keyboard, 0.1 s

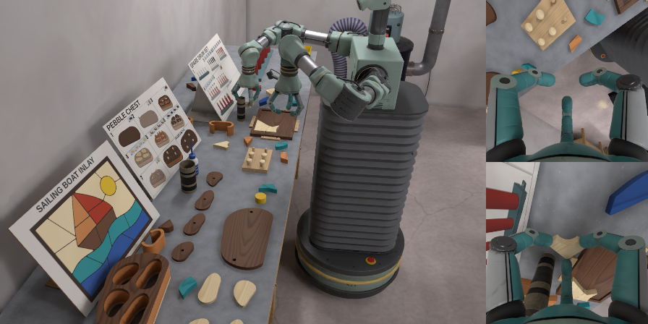R 23 937 1894, 0 100 1, 95 0 -32, 44, tips 0 -32 134, 25 13 132, -26 14 132. L 154 757 1452, -1 100 0, 32 0 95, 40, tips 0 28 132, 24 -14 133, -24 -14 133. Base. Camera 981, 0 55 83, 100 0 0

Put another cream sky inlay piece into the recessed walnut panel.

R> d1 r23 q3 x3 L> x1
